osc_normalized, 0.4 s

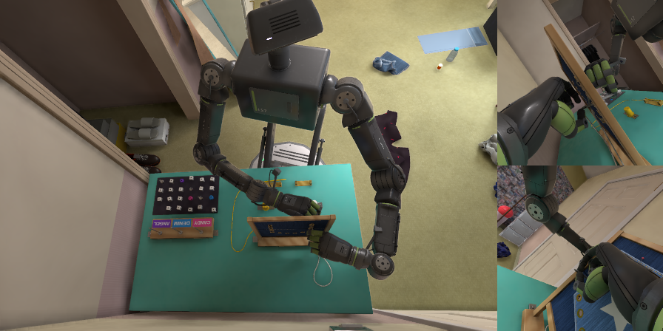R 381 217 193, 20 70 -68, -5 70 71, 0, tips 18 38 106, 20 52 108, 6 45 63, -10 43 56, -22 41 51. L 453 217 208, -11 -73 -68, 4 68 -73, 5, tips 17 -32 106, 18 -62 108, 7 -43 74, -10 -41 65, -22 -39 59. Base. Camera 642 204 1206, -35 -25 -91, -30 94 -14

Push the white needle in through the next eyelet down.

[-0.272, -0.039, 0.042, 0.002, 0.060, -0.011, 1.00, 0.000, 0.000, 0.000, 0.000, 0.000, 0.000, 0.000, 0.000, 0.000, 0.000, 0.000, 0.000, 0.000, 0.000, 0.000, 0.135, 0.148, 0.079, 0.045, 0.154, 0.205, 0.89, 0.000, 0.000, 0.000, 0.000, 0.000, 0.000, 0.000, 0.000, 0.000, 0.000, 0.006, 0.006, 0.000, 0.000, 0.000, 0.000, 0.000, 0.000]
